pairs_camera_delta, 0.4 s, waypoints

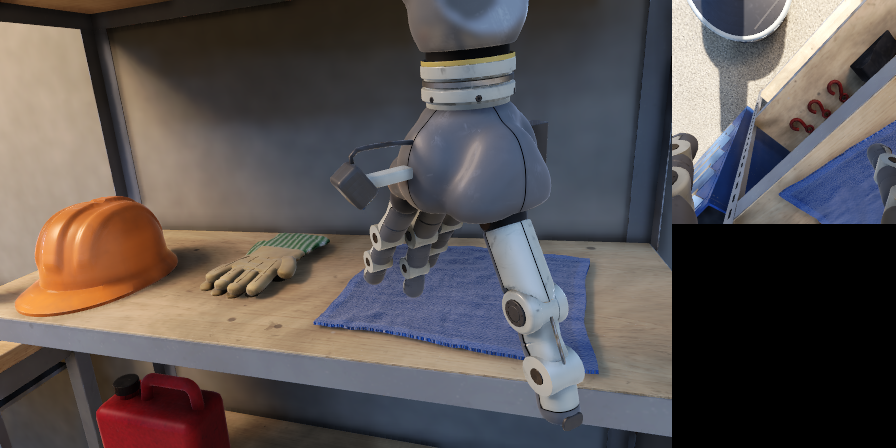R 108 79 382, 11 92 37, -37 -31 88, 152, tips 0 -93 176, 30 114 166, 0 90 178, -30 114 166. Camera 299, -8 -96 -28

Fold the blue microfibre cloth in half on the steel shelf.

position x=+3 y=+0 z=+2 rotation rx=+0.9 ry=+4.7 rz=+1.5 thumb thumb_x=+0 thumb_y=+4 thumb_z=+0 index index_x=+0 index_y=+11 index_z=-9 middle middle_x=+0 middle_y=-4 middle_z=+0 ring ring_x=+0 ring_y=+11 ring_z=-9
